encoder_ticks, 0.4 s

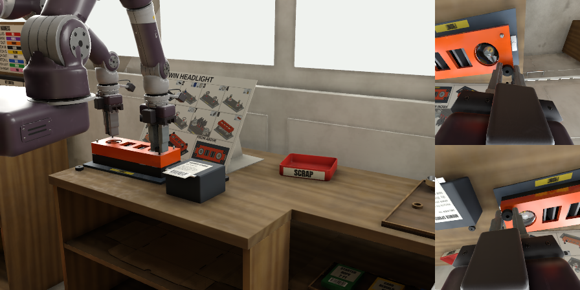R joints -3 37 35 85 -1 23 -165, 458 -170 99, 0 -1 -100, 20 98 0, 23. L joints -13 59 20 56 0 44 164, 565 70 100, 1 -1 -100, 48 88 0, 24. Torso joints 851. Base. Camera -673 -852 470, 88 39 -27, 40 -92 -1
2014,2467,2444,3017,2038,2308,173,23,1897,2718,2280,2684,2051,2552,3917,24,851,0,0,2048

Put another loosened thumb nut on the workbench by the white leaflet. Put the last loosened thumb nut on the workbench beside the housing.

2014,2457,2442,3023,2039,2315,176,0,1897,2709,2280,2690,2050,2557,3918,0,852,0,0,2048
